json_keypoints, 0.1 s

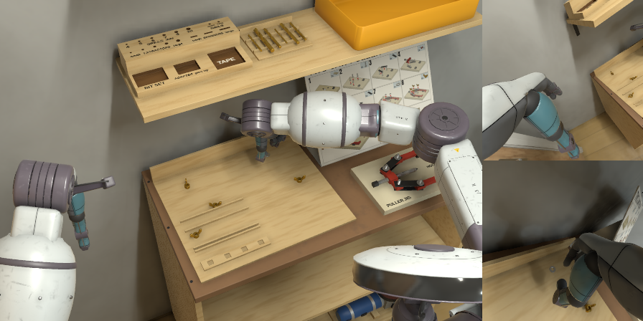R 884 -67 52, -2 1 -100, 59 -81 -2, 21, tips 24 28 133, 26 84 135, 8 55 93. L 643 495 317, 0 0 -100, -100 0 0, 119, tips 22 14 152, 30 -130 154, 6 -130 154. Base. Camera -136 444 1195, 64 -26 -72, -40 -92 -2
{"right": {"points": [885.8, -68.6, 171.9, 871.7, -50.4, 52.4, 895.6, -83.5, 51.5], "thumb": [24.2, 28.1, 133.2], "index": [25.5, 83.8, 135.1], "middle": [8.4, 54.8, 92.7]}, "left": {"points": [643.5, 495.4, 437.5, 573.7, 495.1, 317.6, 712.7, 495.3, 317.3], "thumb": [21.5, 13.6, 151.9], "index": [29.9, -129.6, 153.6], "middle": [5.8, -130.2, 154.5]}, "base": [0.0, 0.0, 0.000]}

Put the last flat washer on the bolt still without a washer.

{"right": {"points": [888.7, -72.9, 170.9, 875.8, -55.7, 51.2, 898.2, -88.6, 50.7], "thumb": [24.2, 28.8, 132.8], "index": [25.5, 84.7, 135.1], "middle": [8.4, 55.1, 93.1]}, "left": {"points": [643.9, 495.3, 437.1, 574.1, 495.1, 317.3, 713.1, 495.3, 316.9]}, "base": [0.0, 0.1, 0.000]}
